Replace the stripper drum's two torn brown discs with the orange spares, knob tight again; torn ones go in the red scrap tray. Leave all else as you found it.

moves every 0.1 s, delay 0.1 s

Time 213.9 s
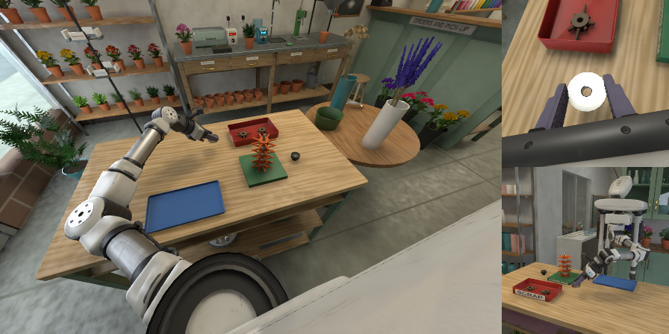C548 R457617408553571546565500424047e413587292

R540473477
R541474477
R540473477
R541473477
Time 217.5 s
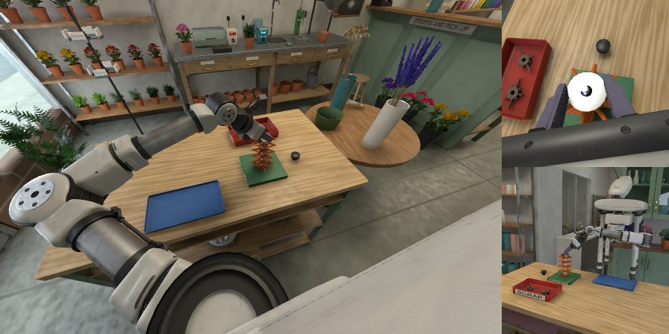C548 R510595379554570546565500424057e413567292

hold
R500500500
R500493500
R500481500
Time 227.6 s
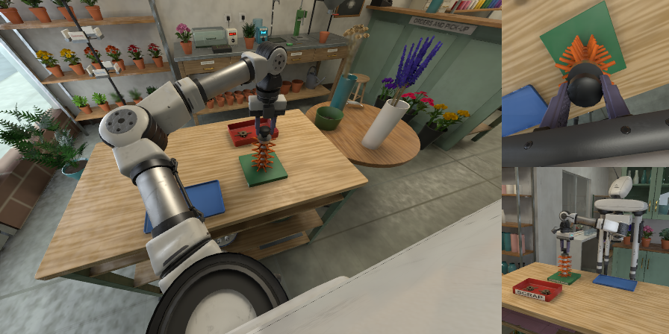C548 R509591378500600500600500490039e442552322

R501502501499556500500
R501502501499556500500
R501502501499556500500e501498500
R501502501499556500500e501495499
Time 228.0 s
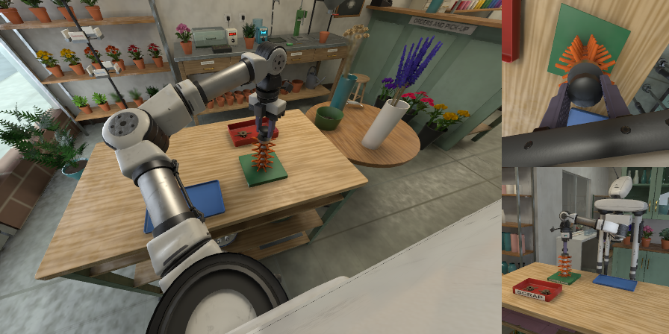C548 R509591378500600501554500416039e441552322

R501502501499556501500
R501502501499556501500e502500501
R501502501499556500500e502496500
R501502500499556500500
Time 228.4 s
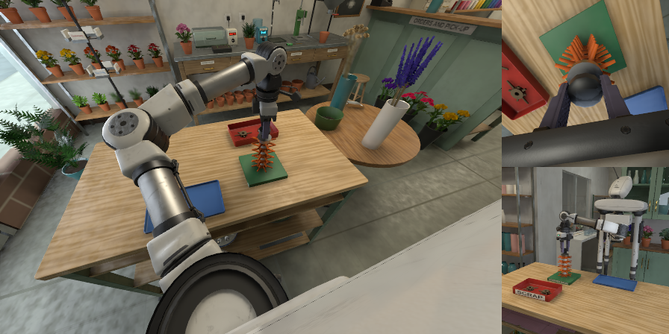C548 R509591378500600501488501401039e441551322

R501502500499556500500e501503502
R501502500499556500500e502498501
R501502500499555501500
R501502500499555501500
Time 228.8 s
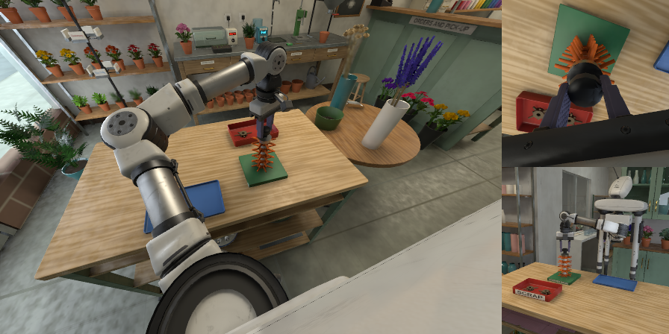C548 R509592378500600501420501439039e441552322

R501502500499556501500e502496500
R501502500499556501500
R501501500499556501500
R501501500499552501500
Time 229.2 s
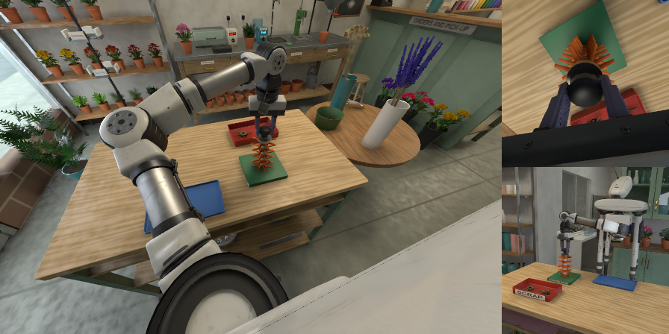C548 R509592378501600500401501514039e441553322

R501501500500534501500
hold
hold
hold
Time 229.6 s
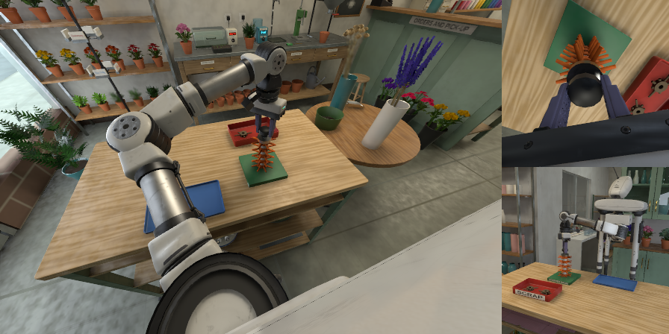C548 R509592378501600500414500551039e441555323

R501501500500501501513
hold
hold
hold
hold
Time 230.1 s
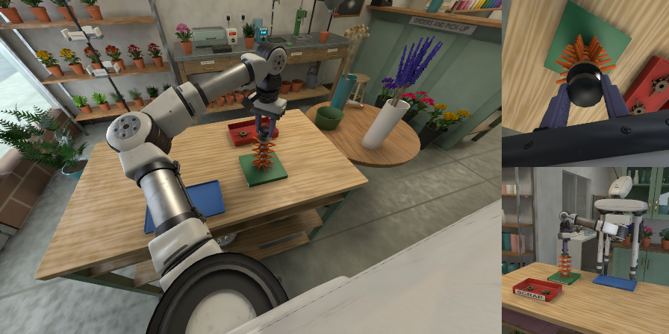C548 R509592378500600500415500552050e442555323

R499500500
R499500500500488500500
R500500500500466500500e500490497
R500500500500450500500
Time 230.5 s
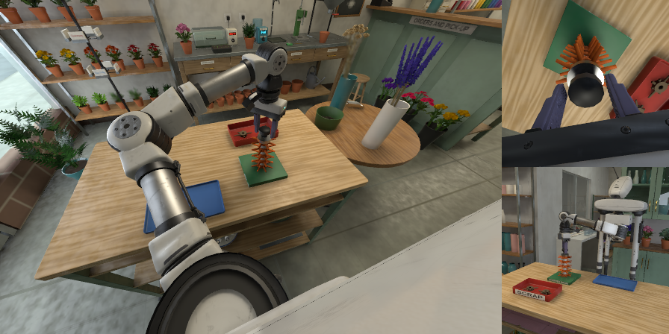C548 R509592378500600500409500541052e442553322

R500499500500445500500
R500500500500445500500
R500500501501445500500
R500500500501444500500
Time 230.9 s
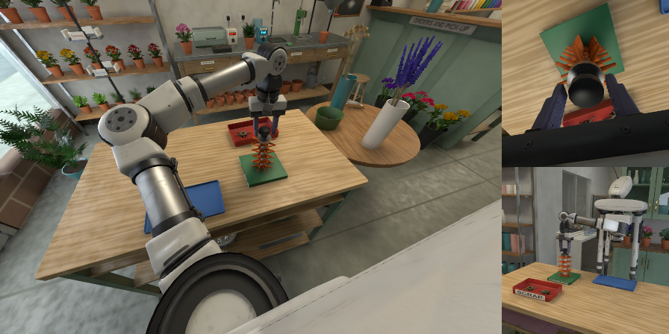C548 R509592378500600500407500464052e442548321

R500499500500444500500
R500500500500445500500
R500500500500445500500
R500500500500444500500e500497498
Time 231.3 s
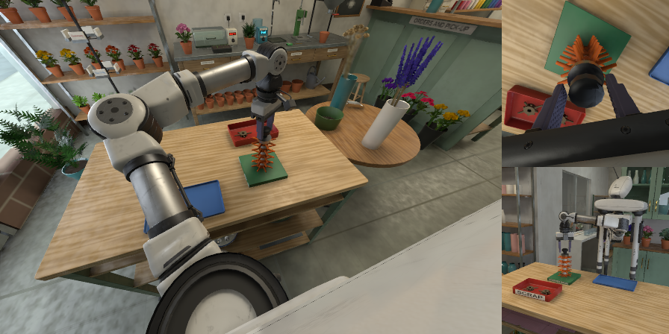C548 R509592378500600500461500408052e443542319

R500499500501444500500
R500500500501445500500e498505501
R500499500500445500500
R500500500500444500500e500501501
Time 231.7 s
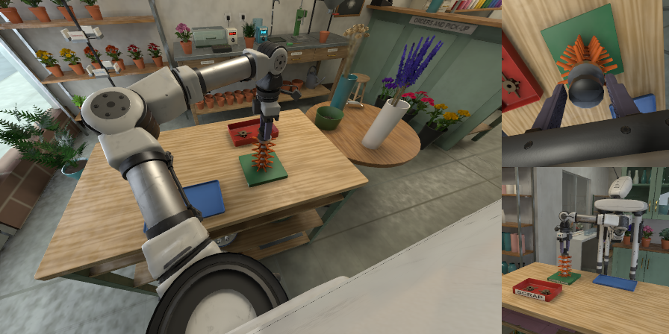C548 R509592378500600500539500408052e443542319

R500500500500444501500e500502501
R500500500501445500500
R500500500501445500500e499503500
R500499500500444500500
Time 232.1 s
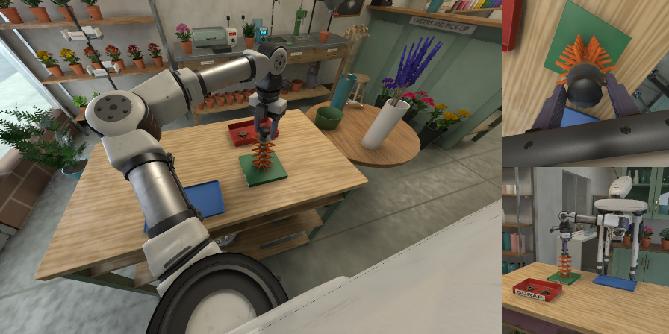C548 R509592378500600500594500465052e443542318

R500500500500444500500e500501501
R500500500501444501500e499502501
R500500500501445500500
R500500500500445500500e500501500
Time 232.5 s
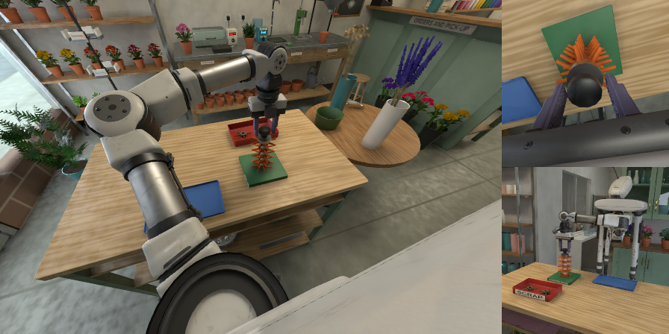C548 R510592378500600500590500544052e443542319

R500500500500444500500e500501500
R500500500500444500500e501501501
R499500500500445500500e500501501
R500500500500457500500
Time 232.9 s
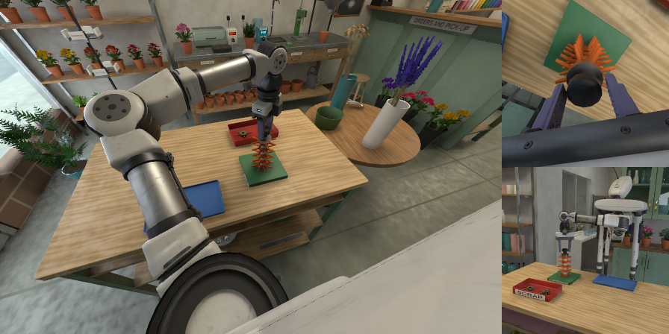C548 R509591378500600500531500595052e442543319

R500500500500478500500
hold
R500500500
R500500500500500500460
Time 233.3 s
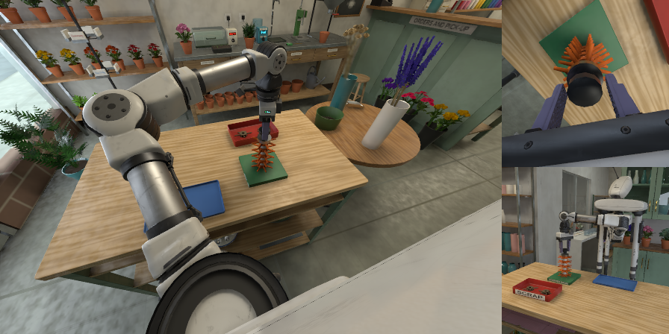C548 R509591378500600500502500600052e443542318

R500500500500500500460
R500500500500500500460
R500500500500500500460
R500500501500500500490
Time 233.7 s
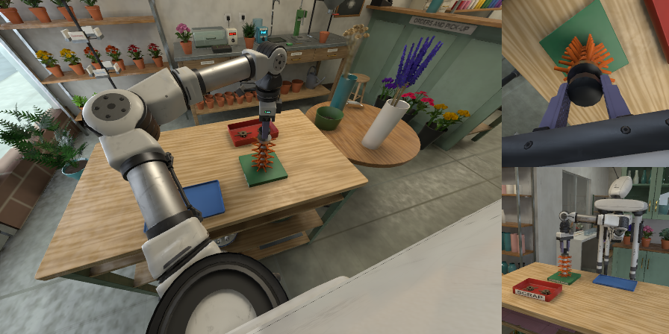C548 R509592378500600500502500600039e443542318

R500500501500500500490
R500500501500500500490
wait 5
R500500501500522500500
R500500501500545500500e498515505
R500500501500555500500
